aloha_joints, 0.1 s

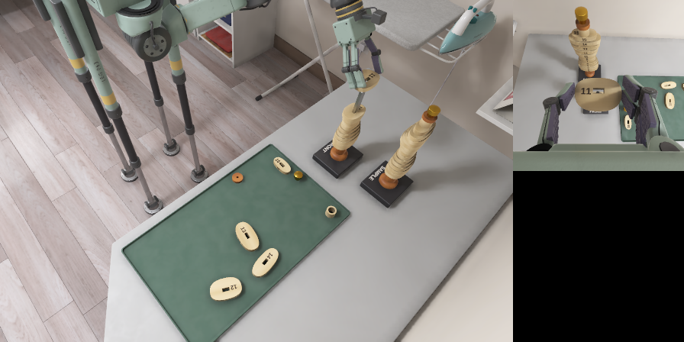R joints -82 96 60 92 89 80 -12, 771 308 352, 64 -3 -77, 0 -100 4, 77. Torso joints 604. Base. Camera 1085 -377 937, -40 40 -83, 67 74 4
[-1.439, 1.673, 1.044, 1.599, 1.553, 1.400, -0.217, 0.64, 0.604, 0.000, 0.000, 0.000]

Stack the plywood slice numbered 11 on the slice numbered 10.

[-1.453, 1.646, 1.064, 1.631, 1.571, 1.380, -0.224, 0.58, 0.604, 0.000, 0.000, 0.000]
